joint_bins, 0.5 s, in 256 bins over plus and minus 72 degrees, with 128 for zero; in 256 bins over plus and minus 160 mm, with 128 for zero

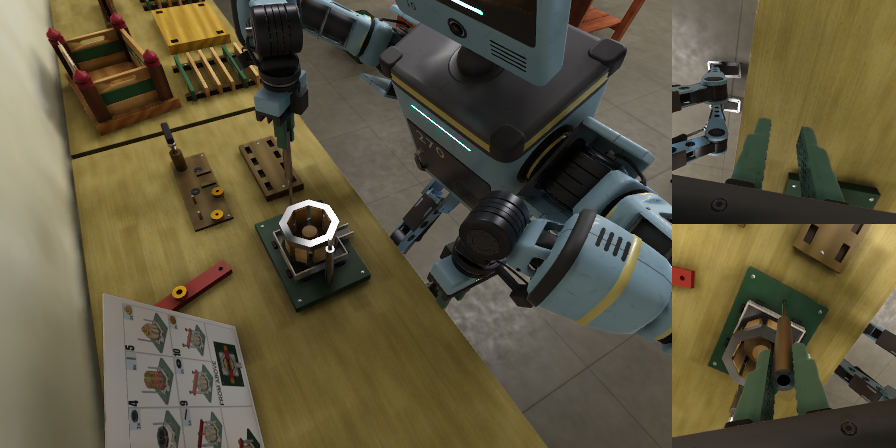R joints 145 36 -90 107 115 -98 -52, 440 -146 1094, 1 -1 -100, -82 -57 0, 16. L joints 149 65 -108 139 -74 87 -25, 341 257 981, 0 0 -100, 99 -11 0, 24. Torso joints 387. Base. Camera 687 383 1566, -36 -50 -79, -83 55 3

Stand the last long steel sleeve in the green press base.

126 128 127 130 126 130 129 1 128 128 128 128 128 128 128 56 128 128 128 128
